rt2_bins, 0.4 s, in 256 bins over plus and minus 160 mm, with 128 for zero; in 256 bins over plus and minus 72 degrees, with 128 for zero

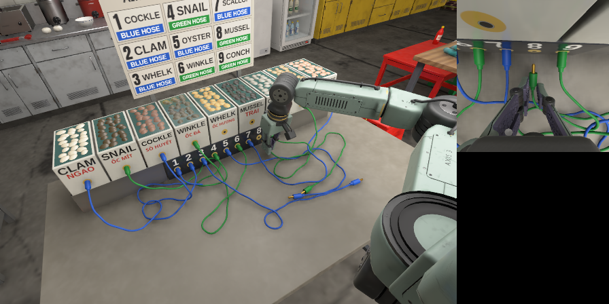R 739 -140 41, 19 1 -98, 2 -100 0, 14. Base. Camera 213 266 608, 68 -31 -67, -47 -88 -6

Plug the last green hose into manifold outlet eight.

0 129 128 128 128 128 128 255 128 128 128
